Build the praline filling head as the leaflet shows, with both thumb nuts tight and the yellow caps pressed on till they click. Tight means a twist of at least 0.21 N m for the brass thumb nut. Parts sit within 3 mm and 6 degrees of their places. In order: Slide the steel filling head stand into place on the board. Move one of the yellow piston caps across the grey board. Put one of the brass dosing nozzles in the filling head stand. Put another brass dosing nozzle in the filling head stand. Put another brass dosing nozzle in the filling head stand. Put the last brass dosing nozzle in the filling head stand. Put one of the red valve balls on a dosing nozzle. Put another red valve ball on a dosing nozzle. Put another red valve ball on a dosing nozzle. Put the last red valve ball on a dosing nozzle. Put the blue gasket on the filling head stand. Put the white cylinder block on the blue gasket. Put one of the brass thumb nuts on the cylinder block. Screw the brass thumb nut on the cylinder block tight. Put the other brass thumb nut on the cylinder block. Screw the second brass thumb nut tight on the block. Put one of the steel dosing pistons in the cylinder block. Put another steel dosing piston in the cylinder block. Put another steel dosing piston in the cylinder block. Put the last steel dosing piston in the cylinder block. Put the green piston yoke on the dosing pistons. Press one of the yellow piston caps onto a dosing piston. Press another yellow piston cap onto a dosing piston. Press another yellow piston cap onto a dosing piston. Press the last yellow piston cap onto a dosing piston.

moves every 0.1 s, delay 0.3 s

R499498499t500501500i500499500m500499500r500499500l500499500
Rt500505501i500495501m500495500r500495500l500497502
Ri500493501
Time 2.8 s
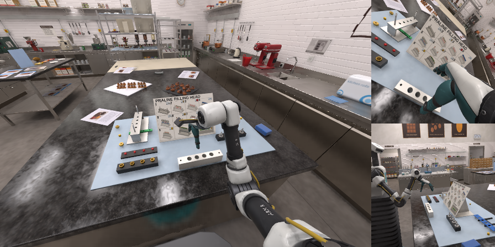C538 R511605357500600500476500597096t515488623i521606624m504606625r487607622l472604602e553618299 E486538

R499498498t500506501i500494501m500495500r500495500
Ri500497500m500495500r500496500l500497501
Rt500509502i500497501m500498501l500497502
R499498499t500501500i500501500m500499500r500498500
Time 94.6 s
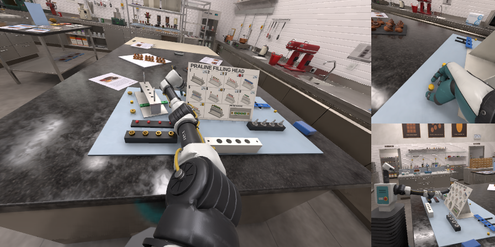C540 R515604459494588548596492527016t515524625i515568626m506544575r490540566l479539560e509577350 E425538

Rt500507499i501494500
Rt500507499i501493499
Rt499503499i500496499
Rt500508497i501492497m500500498r500500499l500501499
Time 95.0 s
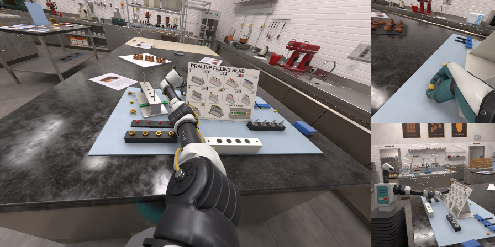C540 R515604459494588548596492527006t516531625i516560626m506544575r490540566l479539560e509577350 E425538

Rt500514495i502487495m500500497r500500497l501500497
Rt500516495i502486495m500500497l501501497
Ri502487495m500500497r500500497
Rm500500497r500500497l501500498
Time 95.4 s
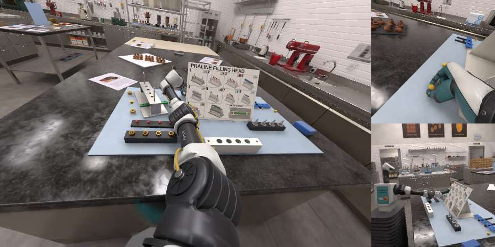C540 R515604459494588548596492526004t516531624i516558625m506544573r490540565l479539558e509577350 E425538

Rm500500497r500500497l500500498
Rm500500497r500500497l500500498
hold
Rm500500497r500501497l500501498
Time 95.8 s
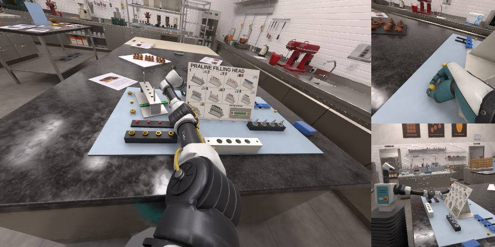C540 R515605459494588548596492526003t516532624i516557625m507544570r490540561l479540556e509577350 E425538

hold
Rm500500497l500501498
Rt500507498i501494498m500500499l500500499
R502499496t500501500i500499500m500500502r500499501l500499501
Rt500498500i500502500m500500502
Rt500496500i500504500r500500501
Rt499492500i499509500m500500502r500500502l500500502
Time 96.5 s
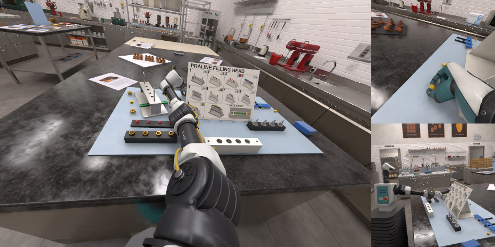C540 R515605459494588548596492526004t516532624i516558625m507544565r490541557l478541552e510577350 E425538

Rt498491500i499510500l501499502
R500499496t498490500i500506500m500500502r500501504l501498503
Rt497491501i500502500m500500502r500500504l501499503
Rt497492501r500500504
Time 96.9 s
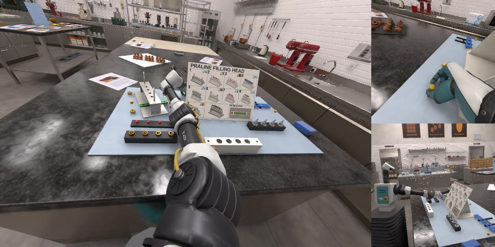C540 R515605459494588548596492526011t517529624i515565625m507544568r490540559l478540554e510577350 E425538

Rm500500502
Rm499500502r499500502l500500501
Rm499500502l500500501
R502500495t497494501m500500502l500500501
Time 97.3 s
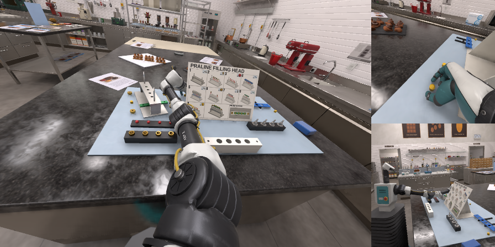C540 R515604459494588548596492526018t516523624i515569625m507544571r490540565l479538558e510577350 E425538

R502501494t498501501i500495500m500500503r500500501l500501501
R502501494t499503500
Rt498505500i500495500
R502501496t497505500i500495500
Rt497505500i500495500
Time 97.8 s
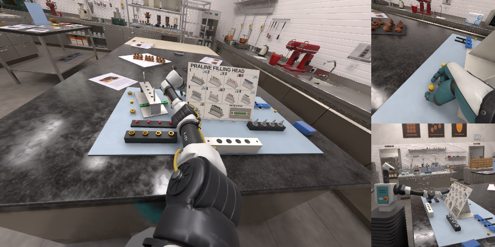C540 R515605459494587548596492526016t518524625i515566626m506544574r490540566l479539559e513578350 E425538

Rt497506500i501494500
Rt497507499i501494500
Rt497508499i501494500
Rt496509499i500494500
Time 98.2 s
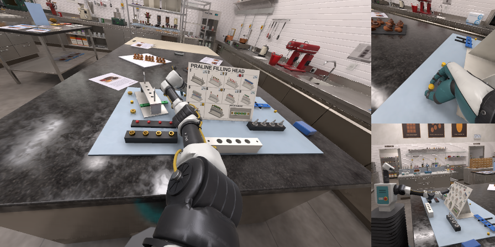C540 R515605459493587548596493526011t518526625i516560626m506544574r490540566l479539559e513578350 E425538

Rt497505499i500497499
Rt497510497i501493497m500500499r500500499
Rt498516495i502488495m500500497r500500497l500500497
Rt498520494i502488494l501500497
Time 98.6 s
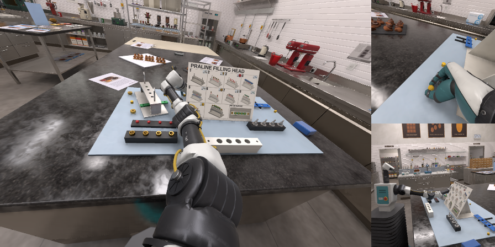C540 R515604459493587548596493527007t518527626i516555627m506544574r490540566l479539559e513578350 E425538

Rt498519494i502490495m500500497r500500497
Rt499515496i502490496m500500497r500500497l501501498
Rm500500497r500500497l501501498
Rt498499501i499503501m500500504r500500504l500499504
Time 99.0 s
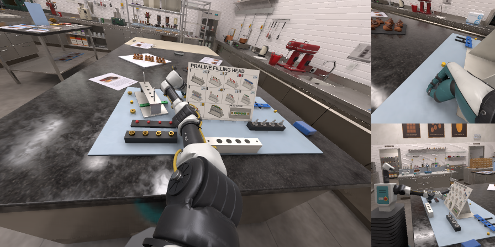C540 R515605459494588548596493526000t517537623i517547624m506544571r490540563l479539557e513578350 E425538

Rt498502501
hold
Rt498504500
Rt498506500
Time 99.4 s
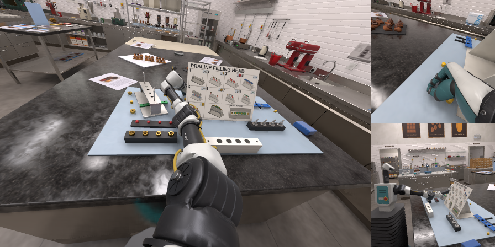C540 R515605459494588548596492526000t517537624i519548625m506544572r490540564l479539558e513578350 E425538

R501498497t498504499i500499500
Rr500500499l500501499
Rt498505498i500497499
Rt500516494i502485494m500500497r500500497l501500497
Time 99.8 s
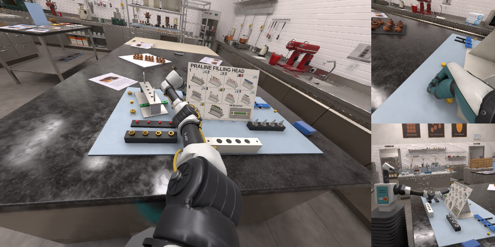C540 R515605459494588548596492526000t517539625i517550625m506544574r490540566l479539560e513578350 E425538

Rr500500497l501500497
R502497496t500510496i502491496m500500497r500500497
R502488496t499503499i500499500m500500497r500500497l500500498
R502479497t499503498i500498499m500500497r500500497l500500498
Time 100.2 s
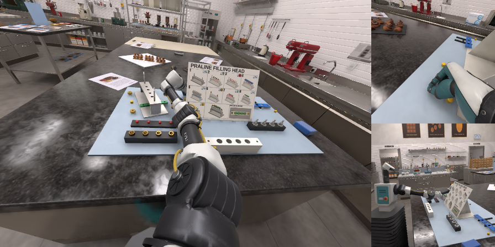C540 R515605459494588548596492526000t516540625i517550625m506544572r490540564l479539558e513578350 E425538

R502480497m500500497r500501498l500501498
Ri501497499l500501499
Rt500504499m500500501r500501500l500500501
Rm500500501l500500501
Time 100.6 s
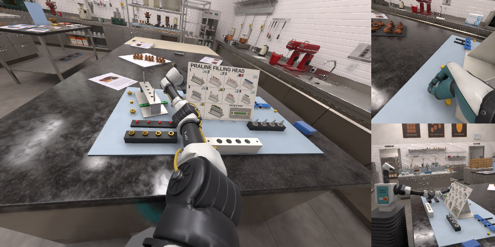C540 R515599459494588548596492526000t515538624i517549625m506544568r490540560l479540554e512576350 E425538

R501498496
Ri500500499
hold
Rt500504498i500501500r500500501
Rt500497501i499511503m500499506
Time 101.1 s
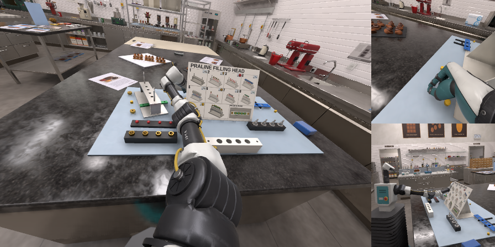C540 R515599458494588548596492526000t515537624i517548625m506544568r490541560l478540555e513576350 E425538

Rt499481502i499531504m499502525r500500501l501500501
Rt498460501i502547501m499523547r500500502l500500502
Rt500456497i506546496m500556547r500500503l501499503
Rt501469496m501552528r499500503l500499503
Ri505516496m501532507r500500502
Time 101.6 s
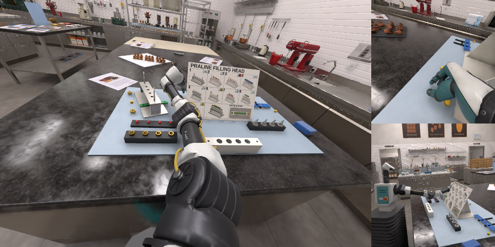C540 R515599458494588548596492526028t514518627i517576629m505547597r490541562l479540556e513576350 E425538

Rm501516500r500500502l500500502
hold
Rt500506501i500493501m500491500
R501498496t500511501i500489501m500488500
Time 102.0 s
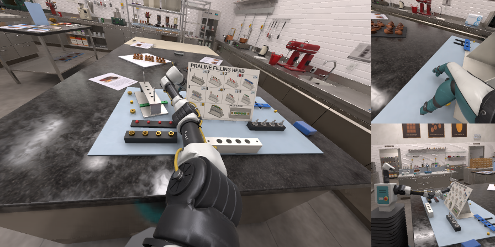C540 R515599458494588548596492526096t515487623i524605625m506601625r490541565l478539559e513576350 E425538

R501497495499499500500t500516501i500487500m500488500
R500497493498498499500t500513500i500489500m500488500
R500496491497498499500t500513500i500488500m500488500
R500496490495498498500t500513500i500487500m500488500
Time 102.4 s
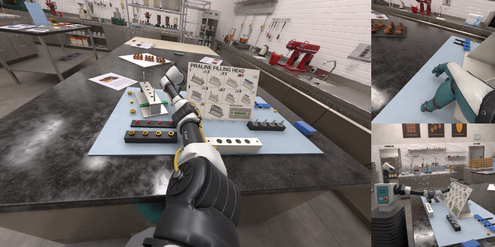C540 R515599458494588547596492527079t515499624i524594625m506592625r490541566l479539560e513576350 E425538

R500494489494497498500t500513500i500488500m500488500
R499495488493496497500t500511500i500488500m500488500
R500494487493495497500t500509500i500493500m500495500
R500495487492495497500t500502500i500495500m500496500
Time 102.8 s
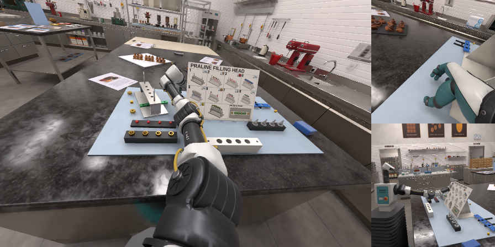C540 R514598456494591542595492530047t515515624i524578625m506577626r490541566l479539560e514575350 E425538

R501494487492495496500t500502500i500497500
R501495487491495496500t500499500i500499500m500499500
R501495487491495496500t500505499i500497499m500497499r500500499l500500499
R501496488491495497500t500501500i500499500m500499500r500499500
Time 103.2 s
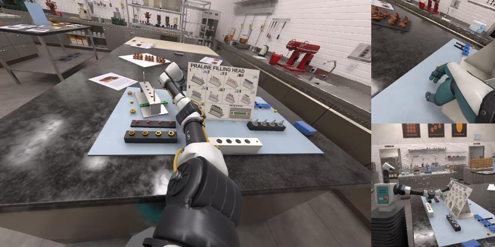C540 R514597452497595531592491538033t515522624i524570625m506569626r490541566l479539560e516574351 E425538

R502497489492495497500t500505499i500497499m500497499r500500499
R503497489492496497500t501509498i499495499m500496498r500500497l501500498
R503497490493496497500t500502500i500499500m500499500r500500501l501500500
R502497491493496497500t500504500i500499500m500499500r500500499l500500499
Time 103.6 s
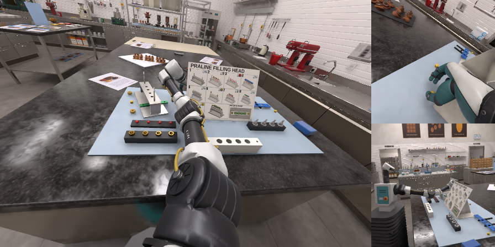C540 R514596448499598519589492545028t515525624i524568625m506567625r490540566l478539559e515573351 E425538

R503498492494496497500t499495501i500504501m500504501r500500502l500500502
R503498493495497498500i500503501m500503501l500500501
R503498494496498498500
R502498495
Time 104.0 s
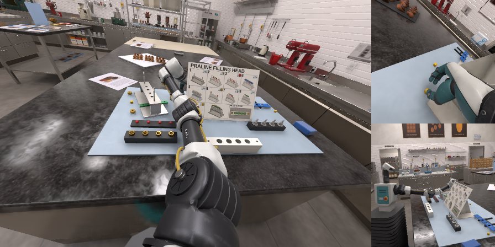C540 R515596445503599510586493551022t515529623i524566625m506566625r490540565l479539558e512572351 E425538

R501499495499499499500
hold
hold
hold
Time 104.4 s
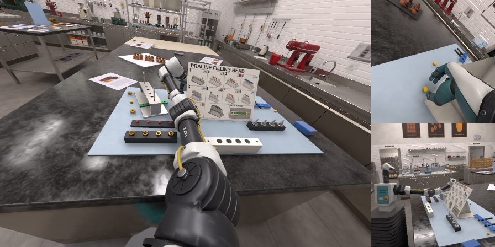C540 R515596444504600506585493553028t515525624i524568626m506568625r490540566l479539559e510571351 E425538

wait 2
R501507497
R501516498
R501520498499500500500
R501517497t500504501i500494500m500495500
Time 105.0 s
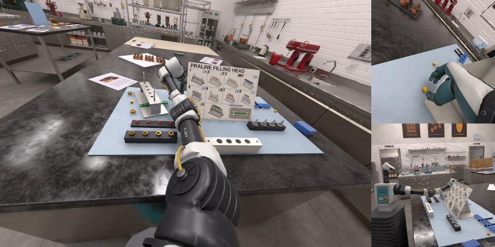C540 R515597444505600506585493553028t515525624i524568626m506568625r490540566l479539559e511572351 E425538

R501510496
R502504496t500504500i500494500m500494500
Rt500505500i500494500m500494500
Rt500506500i500494500m500494500
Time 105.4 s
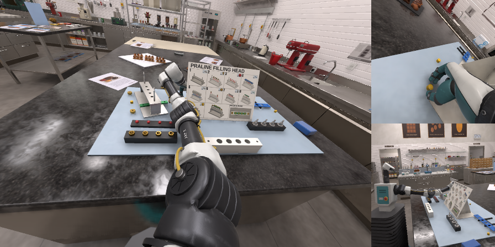C540 R515604444505600505585493553024t515527624i524565626m506566626r490540566l479539559e510574350 E425538

Ri500494500m500494500
Rt500507500i500494500m500494500
R501500497t500506498i500497499m500498499
R501500497t501514495i499495497m500495496r500500498l500500498
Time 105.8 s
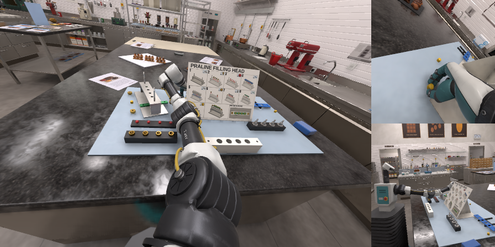C540 R515604444505600505585493553012t515531625i524558626m506558626r490540566l479539559e512575350 E425538

Rt502522492i498492496m499492495r500500497
Rt502523492i498490496m499491495r500500497l501500497
Rt502521493r500500497
R501494496m500491496r500500497l501501498
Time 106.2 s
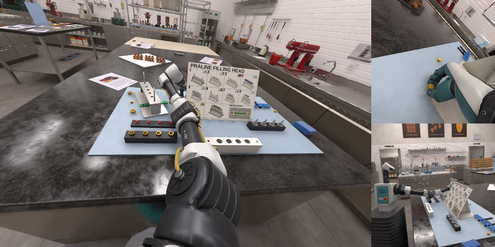C540 R515604444505600505585493553008t515533624i524556625m506557625r490540564l478539558e511575350 E425538

R500485496i497490496r500500497l501501498
R492475495500496501500
R479470493499491503500r500500497l500500498
R466469491498486504500
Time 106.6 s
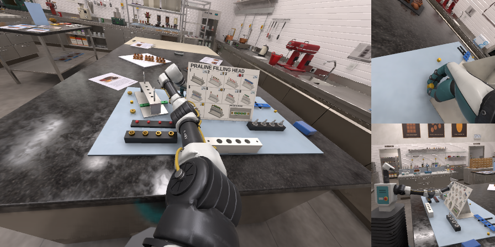C540 R515602444505600505585493553008t515534624i525556625m506557625r490540561l479540555e511574350 E425538

R457471490498483505500t503520493r500501497l500500498
R453474490498481504500
R452476489498480504500
R453478487498480504500i497489496r499501499l500501499
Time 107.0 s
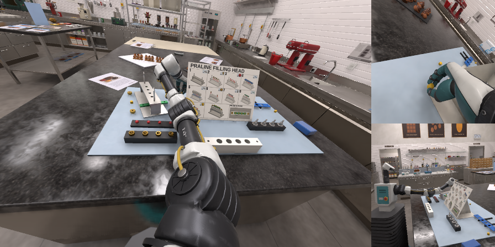C540 R505593443500600503577498564008t515534624i524556625m506557625r491540558l479540553e508572351 E425538

R454479486499480504500
R455480485500480504500
R455481484500479503500r500502499l500501499
R457482484500480503500
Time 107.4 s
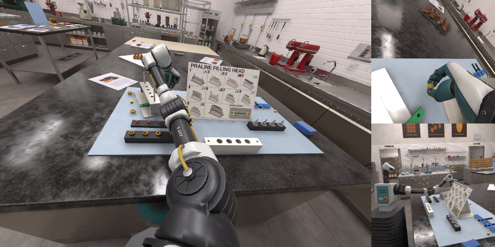C540 R483583438494600499554504584008t515534624i524557626m506557625r490542556l479541551e498571349 E425538

R457483483500480503500
R457484481500480502500
R458486480500480502500
R458487480501479502500
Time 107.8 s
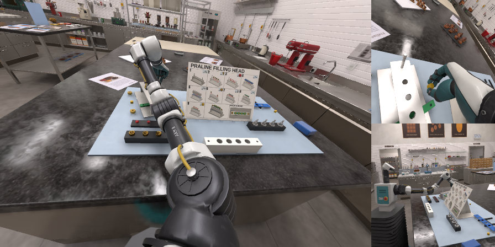C540 R465576432491600497528505596008t515534624i524557626m506557625r490543555l478542550e491570347 E425538

R459488479501479501500
R460491478501480501500
R459492477501480501500
R460494476501480500500
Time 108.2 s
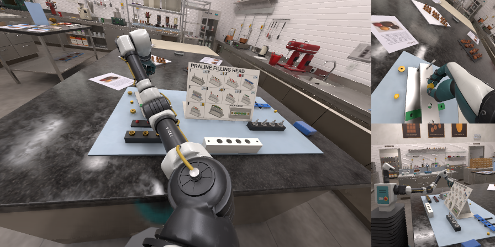C540 R449572426490599495502505600008t515534624i524557626m506557625r490543555l478542550e485569345 E425538

R460494475501479500500
R461495474501480500500
R462497474501480500500
R462499472501480500500
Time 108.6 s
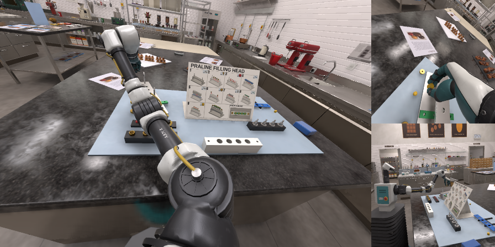C540 R431570416492599494471504596008t515534624i524557626m506557625r490543555l478542550e475569341 E425538

R462500471501480500500
R462501470501480500500
R463501470501480500500
R463503468501479500500
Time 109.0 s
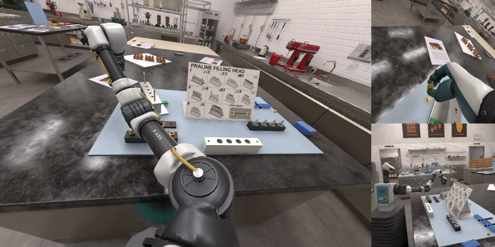C540 R415570405494600493446503584008t515534624i524557626m506557625r490543555l478542550e468569336 E425538

R464504467501480501500
R464505466501480501500
R465506464501480501500
R466507463502479501500
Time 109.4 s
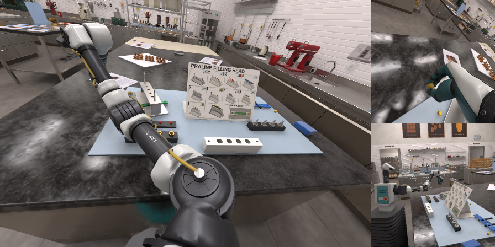C540 R400572394497600493424502565008t515534624i524557626m506557625r490543555l478542550e461568331 E425538

R467508462502480501500
R467509461502480501500
R467510459501480501500
R468511458501480502500
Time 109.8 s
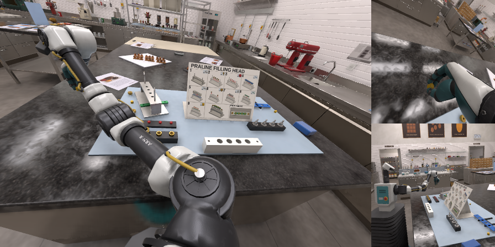C540 R386575380498600495409500541008t515534624i524557626m506557625r490543555l478542550e455569325 E425538

R470512457501480502500
R471516455502480502500
R471518454502480503500
R474521457501482503500
